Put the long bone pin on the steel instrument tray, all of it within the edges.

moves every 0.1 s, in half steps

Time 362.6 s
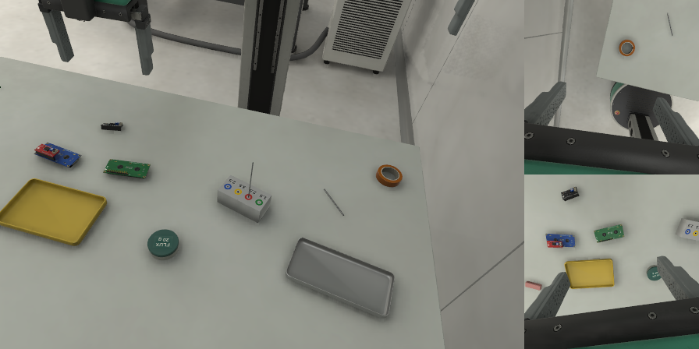C547 R447578371500600500599500488110e389533442 L592559383500600501401500511110e653515451

R499498502 L499498502500500500492
L492500501499502502500
L480506497495506503486
L462516490491514505500
L444524483487520510492
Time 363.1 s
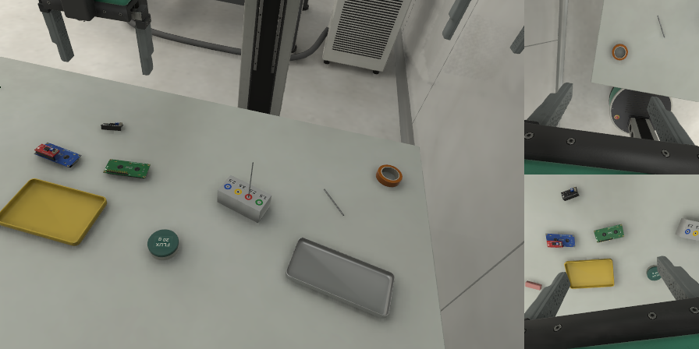C547 R447578371500600500599500488110e389533442 L587561381497600497402498518087e653516450

L431530478483526512500
L423534474480528515492
L420536475480530515500e481510472
L419538476480530515493e480510471
R499498504 L419536476479530517500e480514471
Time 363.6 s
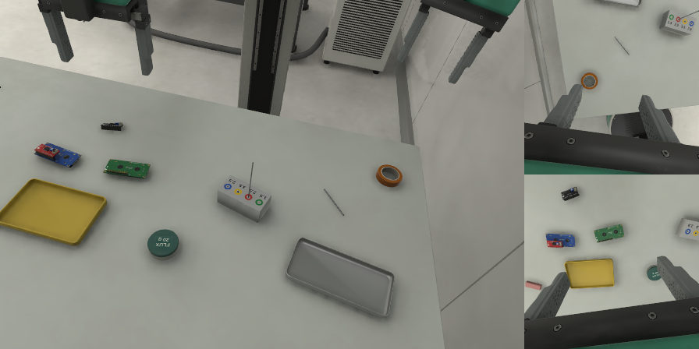C547 R447578370500600500599500488110e389533442 L567571374482597483411491544072e649519444

L420536475479528517492
L420538475479528517500
L419538476480530515492
L422538476480530515500
L422540476478530515492e475530467
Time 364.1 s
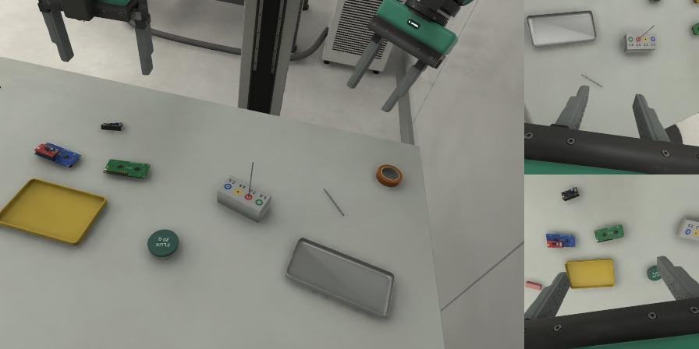C547 R447578371500600500599500488110e389533442 L546581367463589474427490567048e643525436

L423542477479528517500e471530466
L423542477479530517492
L425544478479530517500
L428546478479528517500
L434544480480526515500
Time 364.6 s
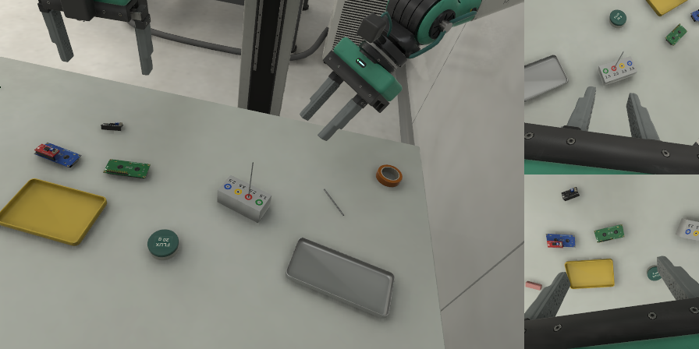C547 R447578371500600500599500488110e389533442 L527594361444578471449495586040e635535427

L444544483482524513500
L458536489484520510500e477540481
L473526492489514507500e481524485
L487514497e488516493
L496506499499502502500e495510496
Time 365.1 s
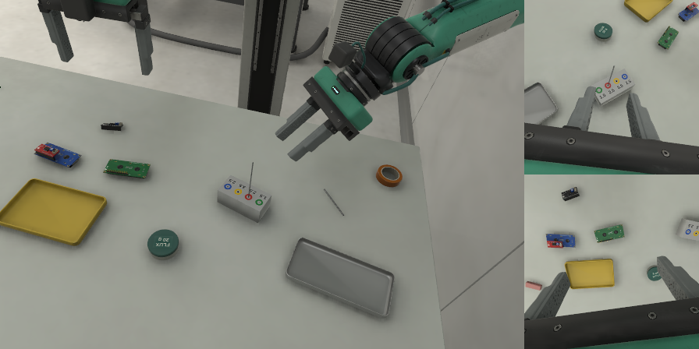C547 R447578371500600500599500488110e389533442 L519601358435571472461500592040e630543423

Le497502497
L500498503
hold
L494502501497500503500
L487510497495500509500
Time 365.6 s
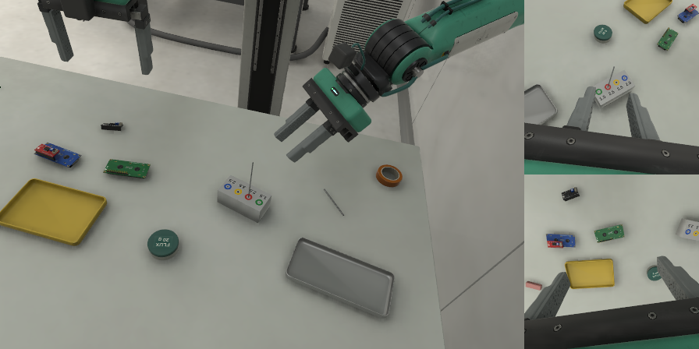C547 R447578371500600500599500488110e389534442 L518602357434569472461500592040e630544423

L472526490493500515500
L458540482491500521500
L454546481492500519500
L458540485494498513500
L469528491
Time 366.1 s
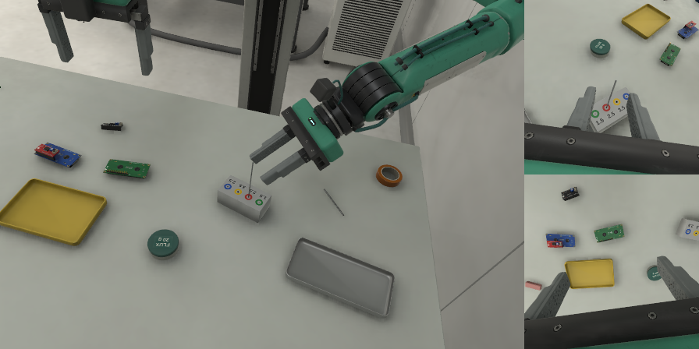C547 R447578370500600500599500488110e389534442 L508612353425558468461500592040e625555420

L481516495497500503500
L490508500
L497502500
hold
L500498503500500500460
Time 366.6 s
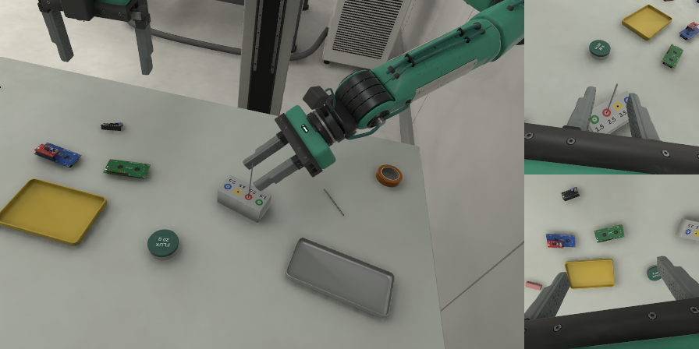C547 R447578371500600500599500488110e389534442 L506614352424557468461500592040e622558419

hold
hold
hold
hold
hold
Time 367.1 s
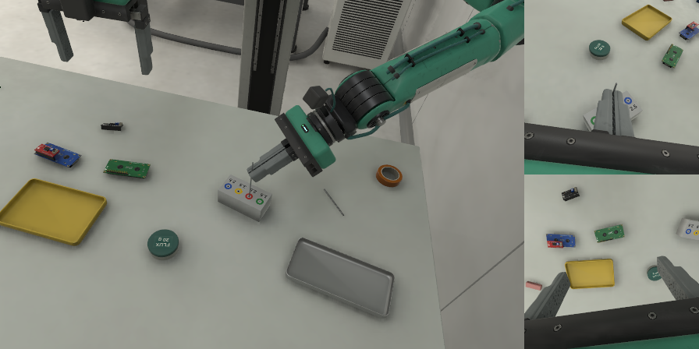C547 R447578371500600500599500488110e389534442 L506614352424557468461500592001e622558420

hold
hold
L499496504
hold
L499496504
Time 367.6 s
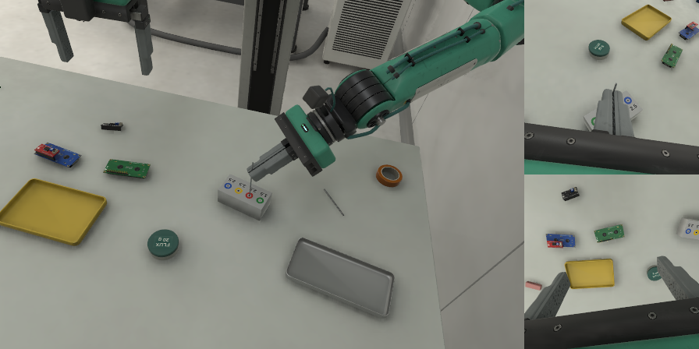C547 R447578371500600500599500488110e389534442 L506614352424557468461500592001e622558420

hold
hold
hold
hold
hold
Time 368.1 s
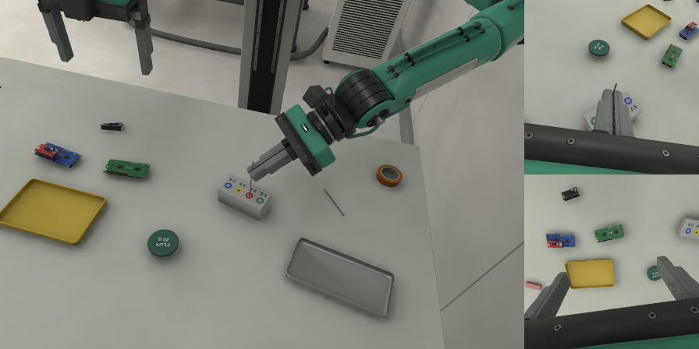C547 R447578371500600500599500488110e389534442 L506614352424557468461500592001e622558419

hold
hold
hold
hold
hold
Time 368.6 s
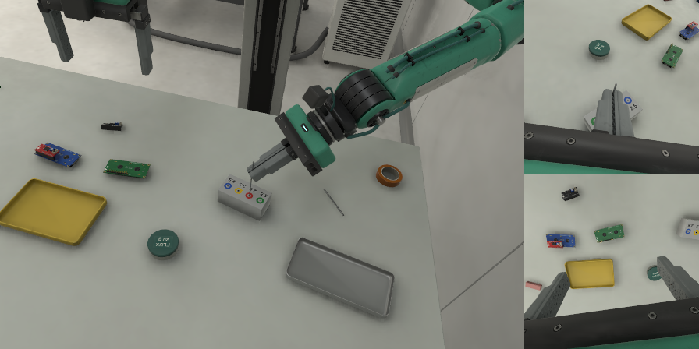C547 R447578371500600500599500488110e389534442 L506614352425557468461500592001e622558419

hold
hold
hold
L500488503
L500478503
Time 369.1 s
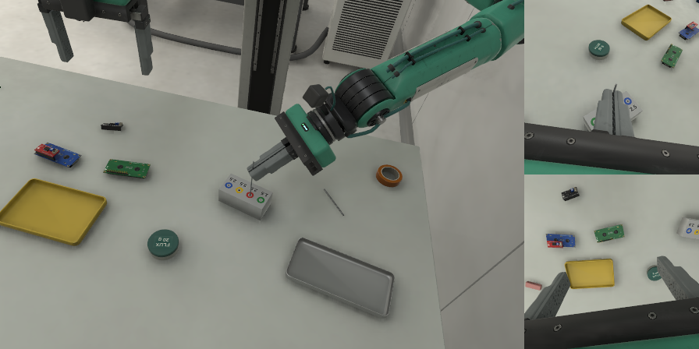C547 R447578371500600500599500488110e389534442 L506613352424557468461500592001e623558420

L499464504
L499458504e500476497
L500452503e500474497
L500450503498500499500e501478498
L503458503499502494500e501480498
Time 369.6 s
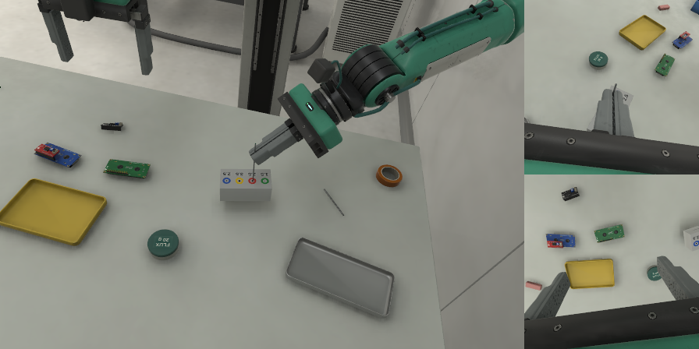C547 R447578371500600500599500488110e389533442 L506603353425558468461501592001e624551419

L507464498500504490500
L514474488499508482500
L521482483497512475500
L526490480497514469500
L530496478498516465500
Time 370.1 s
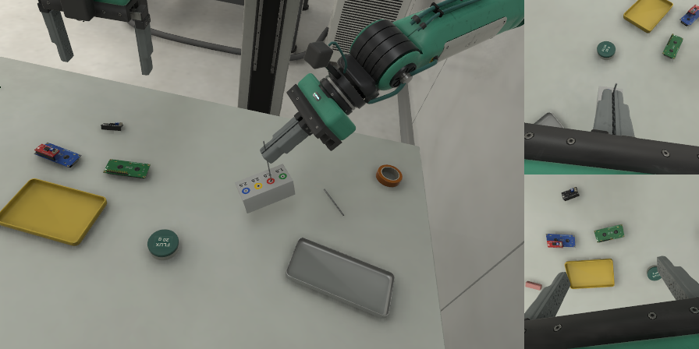C547 R447578371500600500599500488110e389534442 L510599349435571473469508595001e621545417

L532502477499516466500
L534506476499516466500
L533510475498516465500e457476481
L534512473496516466500e457480481
L534518473496514466500e454486481
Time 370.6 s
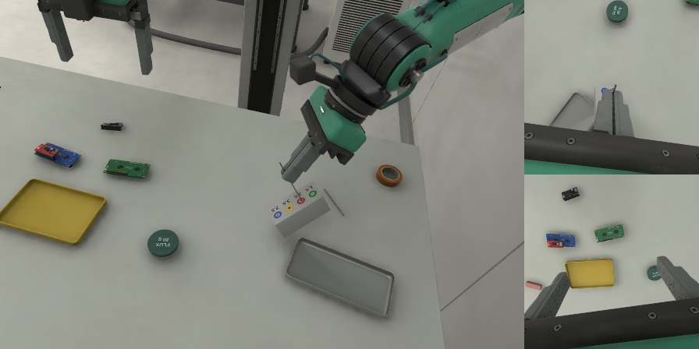C547 R447578371500600500599500488110e389533442 L519601341457588480488516598001e612538413

L537522473498514465500e451492481
L535524472498516465500e444492481
L532520472498516465500
L536526475497514462500
L533526475497514462500
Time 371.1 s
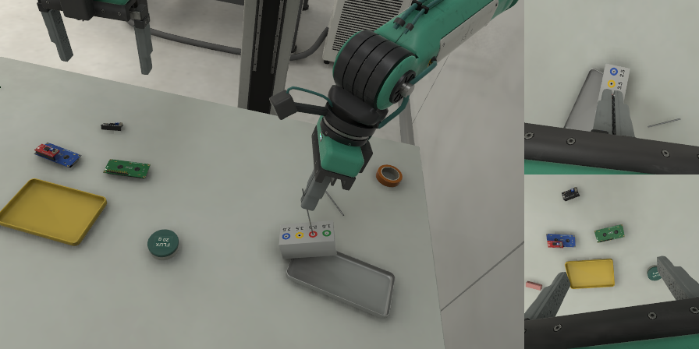C547 R447578371500600500599500488110e389534442 L528607333486598483509518598001e600535410

L534540476497516462500
L534550476499516463500
L533554475496516463500
L530558475494516462500
L523556480494516462500
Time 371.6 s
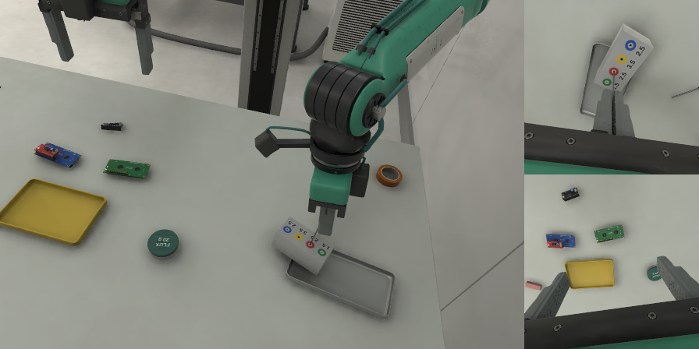C547 R447578371500600500599500488110e389534442 L536615327515597483529512595002e586537407

Re501502498 L519556482493516461500e434526493
Re503500497 L516552487493516464500e434528496
L512556492495516465500e437532498
L509554495495514468500
L510552498497512472500
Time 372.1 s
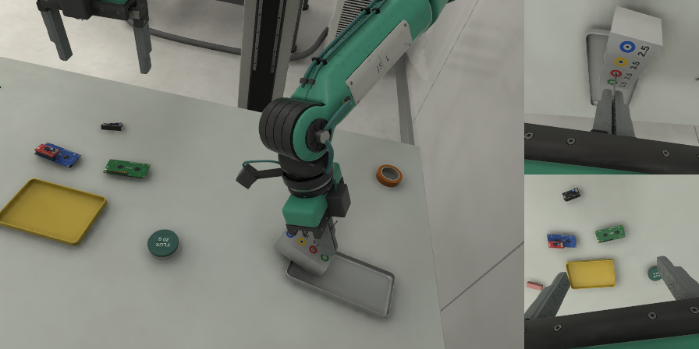C547 R447578371500600500599500488110e389534442 L539621323542588477544503590001e570541406

L507546501498508480500
L505538504497506488500
L503528505498504493500
hold
hold
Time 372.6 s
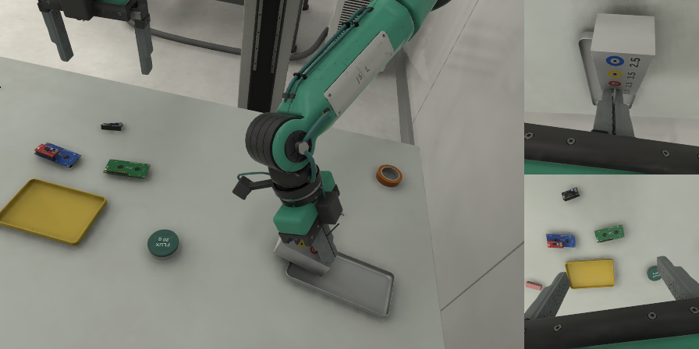C547 R447578371500600500599500488110e389534442 L540625323549583474548500588001e566544406

hold
hold
L501518506500500503500
hold
hold
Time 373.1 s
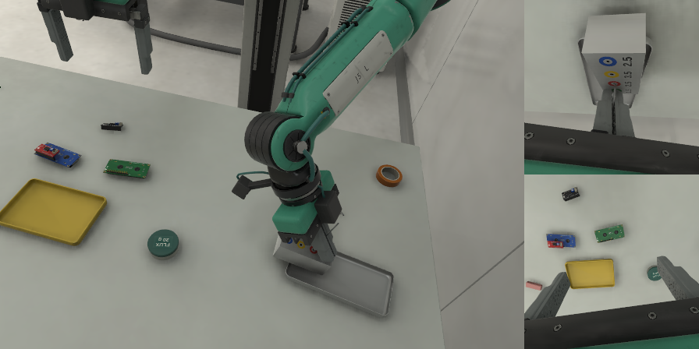C547 R447578371500600500599500488110e389534442 L539625323549583473548500588001e566544406

hold
hold
hold
hold
hold
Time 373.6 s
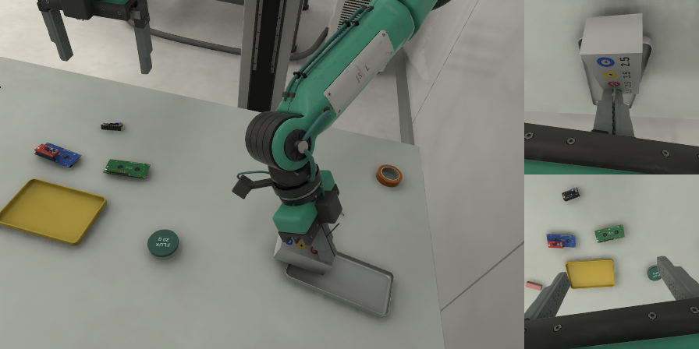C547 R447578371500600500599500488110e389534442 L540625323548583473548500588001e566544406

hold
hold
hold
L502508504
L503498503500498500500
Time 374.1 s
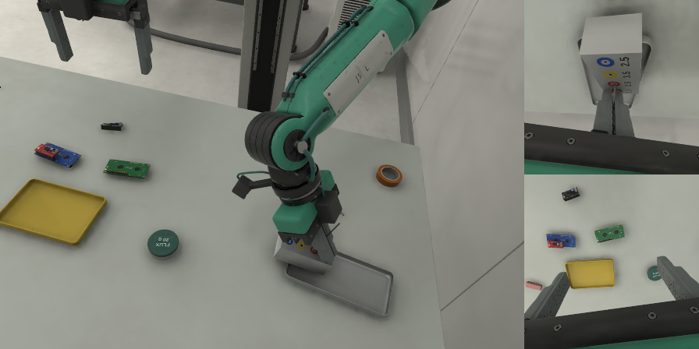C547 R447578371500600500599500488110e389534442 L540625323549583474548500588000e566544406

L503496503500498500500
L502496504500500500540
L502494504499500502540
L502494504499500502540
L502496504500500500540
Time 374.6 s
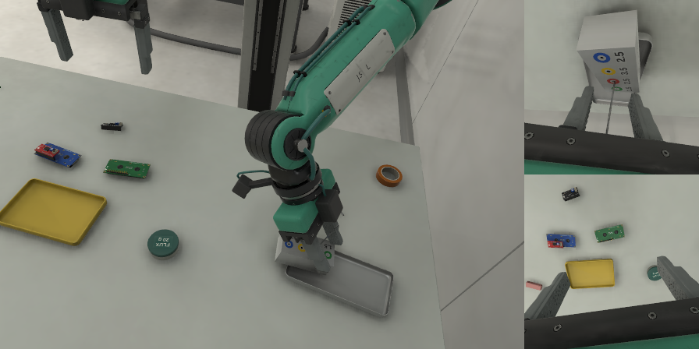C547 R447578371500600500599500488110e388534442 L540624323549583474547500588055e566543406

L502498504502500501525
L500498503502498504500
L500496503502494510500
L495494506506490515500
L492494509508486522500
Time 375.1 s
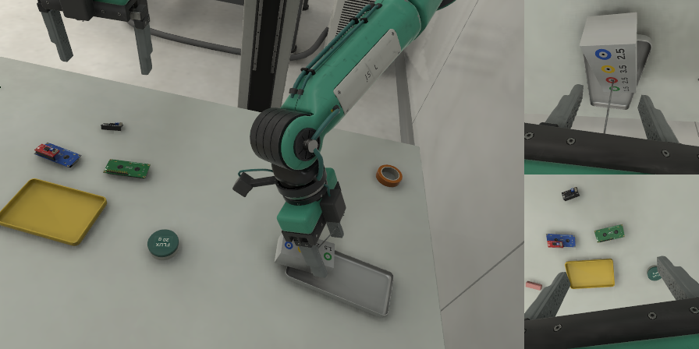C547 R447578371500600500599500488110e389534442 L539623323544587479543500590070e567544406

L486494512510482526500
L482496513512480527500
L478498515513480528500
L478500515513482528500
L484500513510484526500
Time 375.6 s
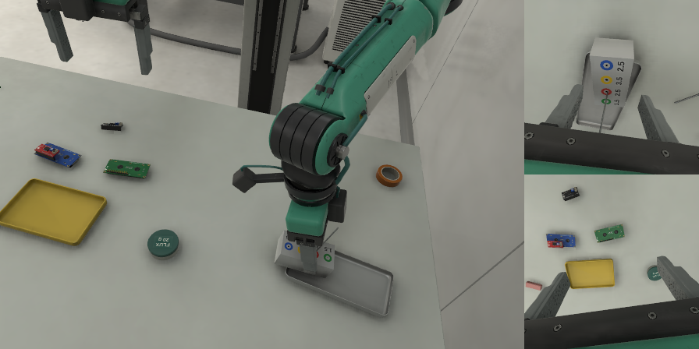C547 R447578371500600500599500488110e389534442 L533623326523597495526499596070e569546406

L491500508508486522500
L497500507505490517500
L498500506504494511500
hold
L500498503502498501500
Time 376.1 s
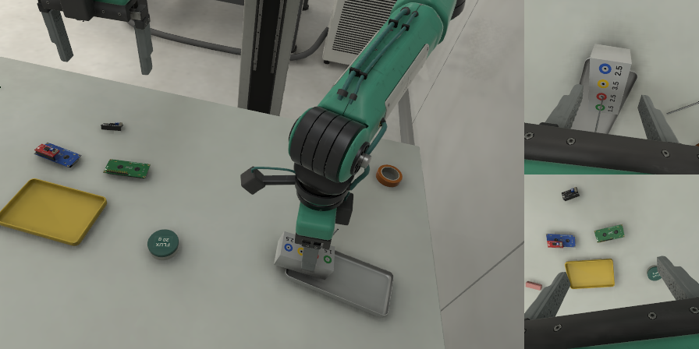C547 R447578371500600500599500488110e389534442 L532623327512599500520497598070e571548406

hold
hold
hold
hold
L505498504
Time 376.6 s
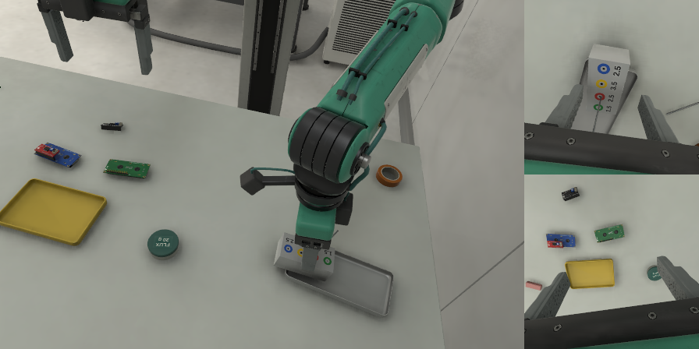C547 R447578371500600500599500488110e389534442 L532623327513599500520497598070e571548406

hold
L503496505
hold
hold
hold
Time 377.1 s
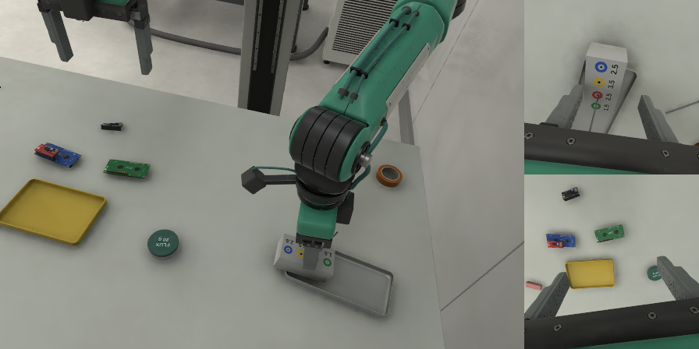C547 R447578371500600500599500488110e389534442 L532623327513599500519497598070e572548406

hold
hold
hold
hold
hold
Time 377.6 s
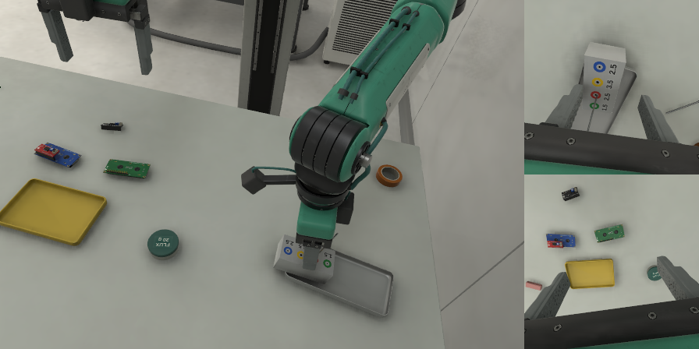C547 R447578371500600500599500488110e389534442 L532623327513599500520497598070e572548406

hold
hold
hold
hold
hold
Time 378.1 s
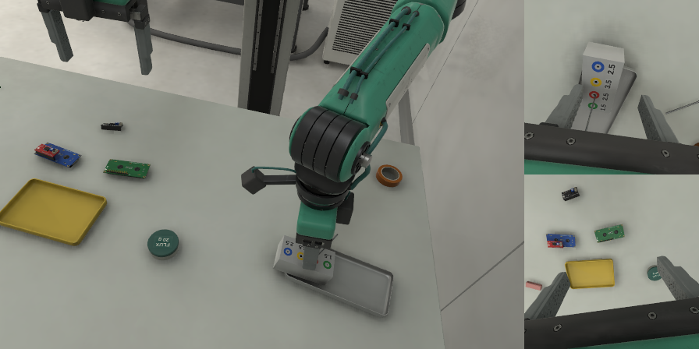C547 R447578371500600500599500488110e389534442 L532623327513599500520497598070e572548406

hold
hold
hold
hold
hold
hold
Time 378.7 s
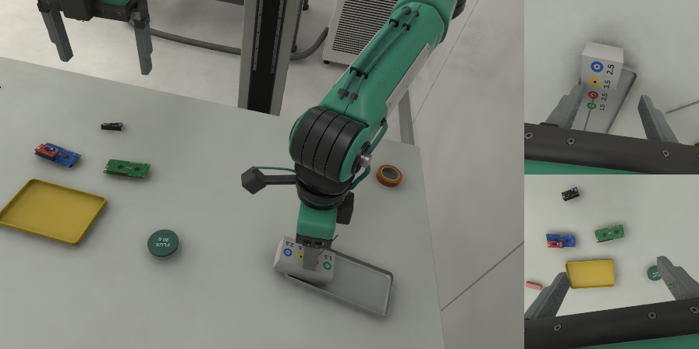C547 R447578371500600500599500488110e389534442 L532623327513599500520497598070e572548406

hold
hold
hold
hold
hold
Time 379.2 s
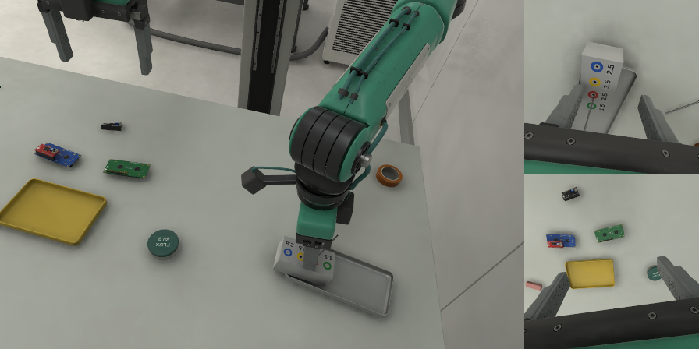C547 R447578371500600500599500488110e389534442 L532623327513599500520497598070e572548406

hold
hold
hold
hold
L500502490497500497500
L498506478494500495500
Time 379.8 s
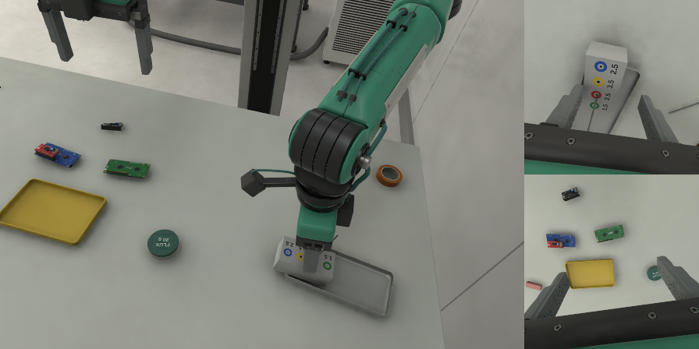C547 R447578371500600500599500488110e389534442 L532624325514599499519498598070e570549406

L494520482
L495532493497500497500
L499532502
L501518506
L502506507
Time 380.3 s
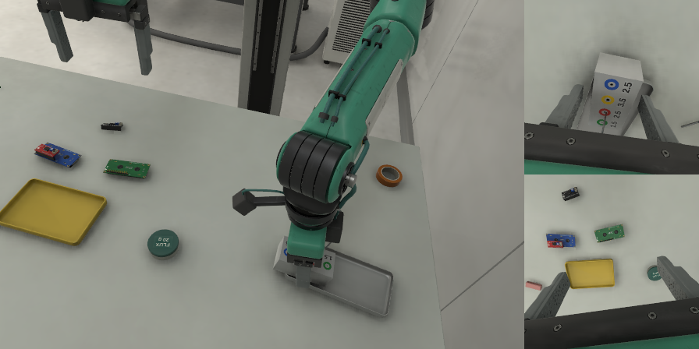C547 R447578371500600500599500488110e389534442 L531630323515599497520500598070e561555407

L501500506
hold
L501498506500500500460
L503496505500500500460
L502496507500500500460
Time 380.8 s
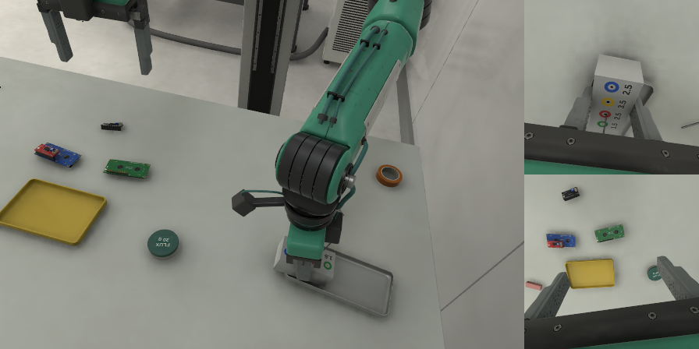C547 R447578371500600500599500488110e389534442 L531630323515599498519499598044e561555407

L502496507498500499490
L501496506498500499490
L502496504500500500490
hold
L502496507
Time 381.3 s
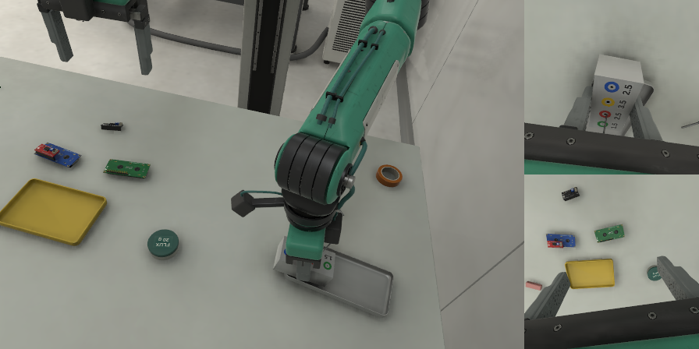C547 R447578371500600500599500488110e389534442 L531630323516599498520499598044e560555408

hold
hold
hold
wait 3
L502496507
hold
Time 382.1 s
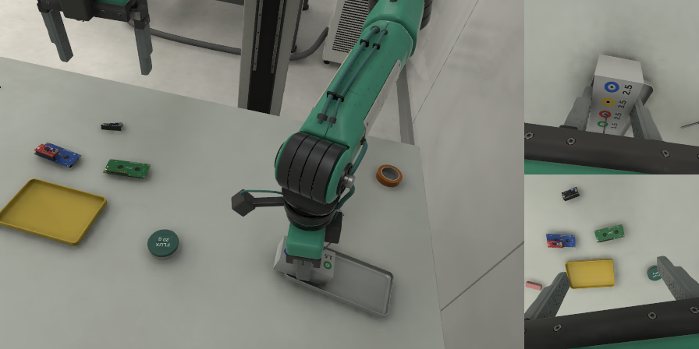C547 R447578371500600500599500488110e388534442 L531630323516599498519499598044e561555407

hold
L502494507
hold
R503500503501502498496
R505506504501508496500 L503490505
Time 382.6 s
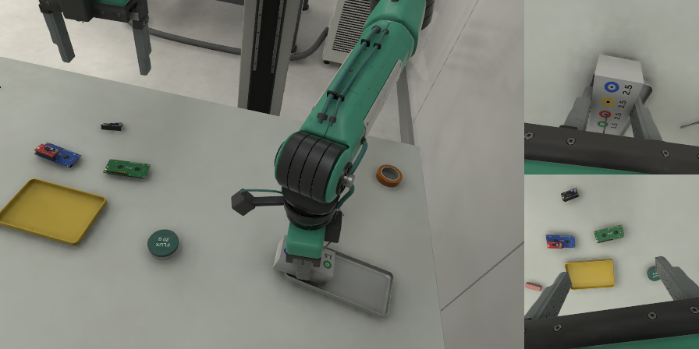C547 R447578371501600501599499486106e389534442 L531630323516599498520499598044e561555407

R506514505503514493496 L502484507e492490501
R511520506507522488500 L502478507
R513526506508528483496 L499476507
R515530507509532482500 L497472510
R515532507509534482496 L493470515498502499500
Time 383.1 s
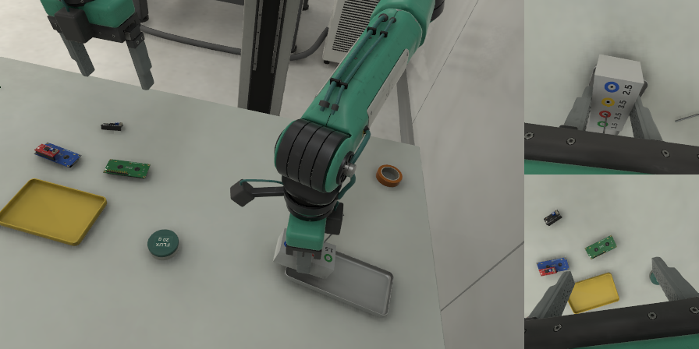C547 R450585371514599506592489463094e387539443 L530625324516599497520500598044e564550407

R518530507508534481500 L490472522497504497500
R518528507508534481496 L483480530498508496500
R518528507511534480500 L478482534498512496500
R519530505511534480496 L473486540498514493500
R519530502509534482500 L471488543498512493500
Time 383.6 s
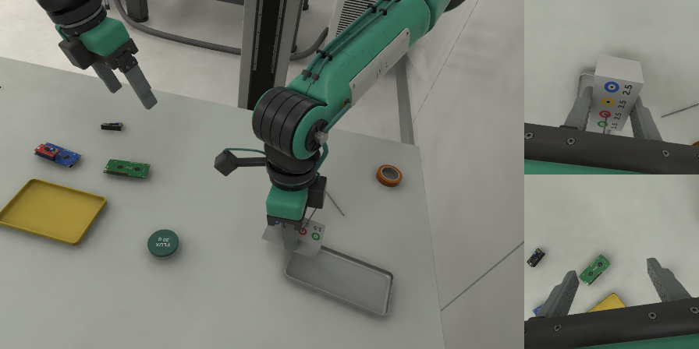C547 R455594372533594507573479436086e384547445 L525622332520598493529501596044e570544406

R519528502509534482496 L467492545498512493500
R517526504508532481500e490528512 L468496543497512495500
R519528505509532479496e490528512 L468498543497512495500
R520528503511534480500 L468500543498512496500
R522528502509534482496 L467502545499512494500e483494502
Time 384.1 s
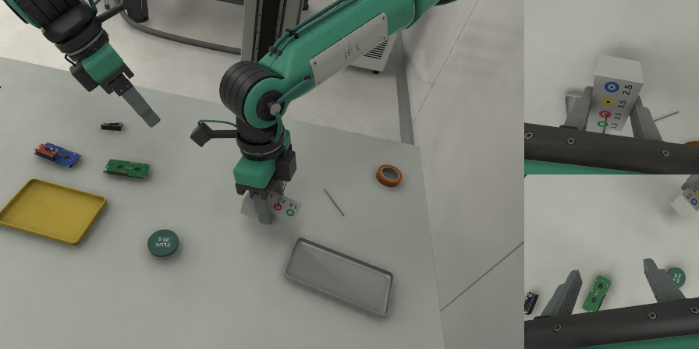C547 R459602372550586502546475415074e381555449 L515622342524596488539501592044e571540406

R520526501509534482500 L468504543498510496500e477490500
R520524501508534481496 L469506542498508496500e479496501
R522526502508534481500 L473508540498508496500
R523526500509534482500 L477510535498506496500
R523526500511532480500 L479512529500504497500
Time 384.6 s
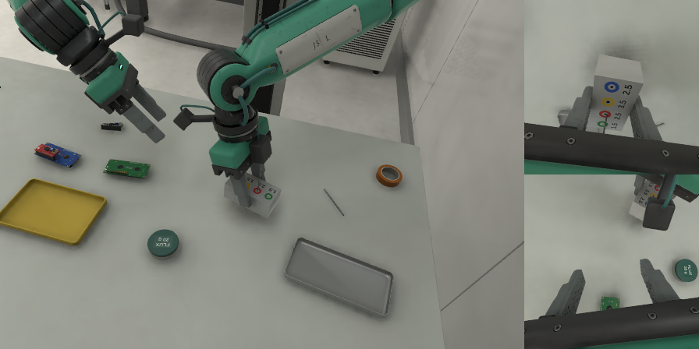C547 R464609372563577491514478403070e378562454 L508625352527595485545501589044e567538406

R521524499509532479500 L484512523
R520526501509534482500 L489510517500502500500
R521524499509534482500 L495508509
R523524500509534482500 L499508507
R523524500509534482500 L502506504
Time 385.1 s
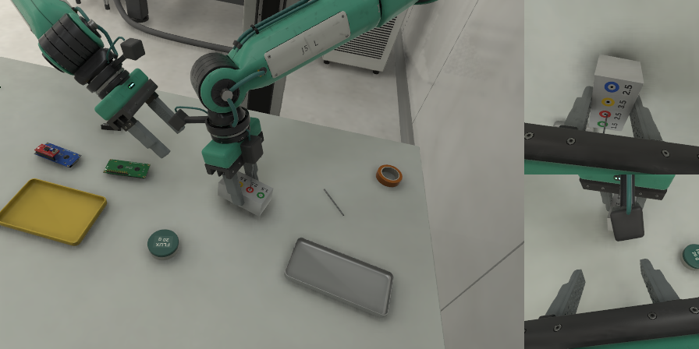C547 R469615371571567478484486402070e376569459 L505629355527595485546501589044e565540406

R521524499508534481500
R521522499508532481500
R520520501508530483500
R517514498507524488500
R513510500505516491500
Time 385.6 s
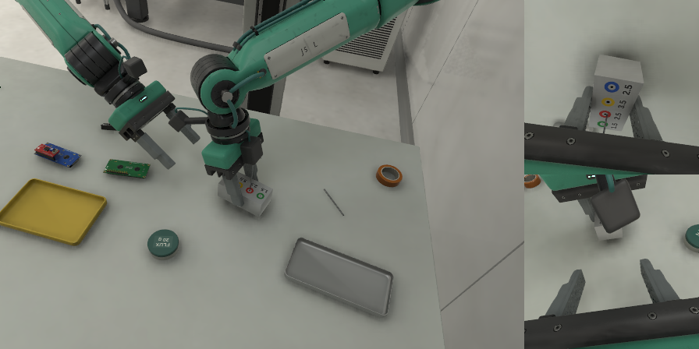C547 R474622370572558463455499411070e376574461 L505629355527595485546501589044e565541406

R509506502502508494500
hold
hold
R502496501
Re502496494
hold
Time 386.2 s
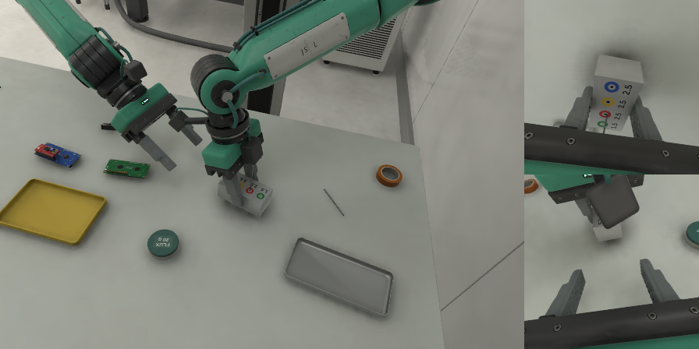C547 R474622370573557461453500412070e376574462 L505629355527595485546501589044e565541406

hold
hold
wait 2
R505496504 L500498500
L501498498
hold
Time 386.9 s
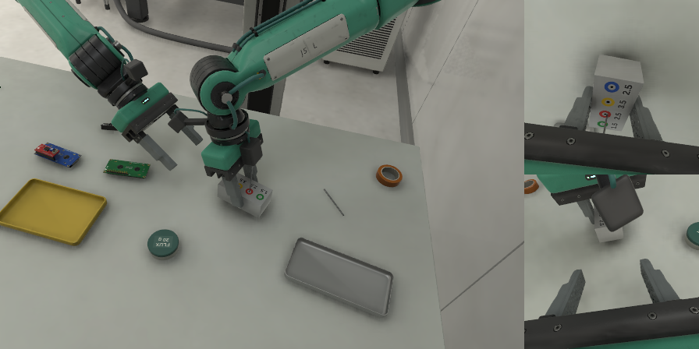C547 R475622371573557461453500412070e375573461 L505630354527595485546501589044e565541406

R502498504
hold
hold
L500502503
L502508501
L503510503
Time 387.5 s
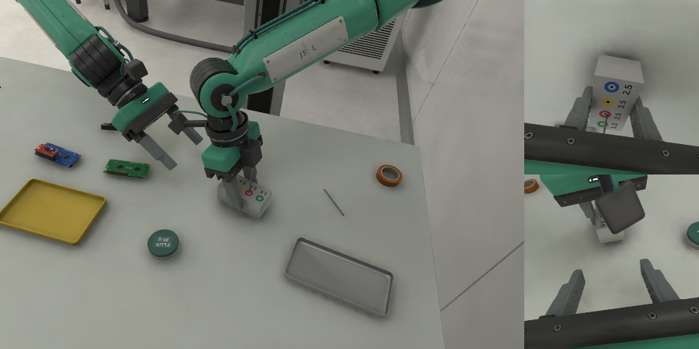C547 R475622371573557461453500412070e375573462 L505631354527595485546501589044e565542406

L503508503
L500504503
L500502503
hold
L503500503500500500516
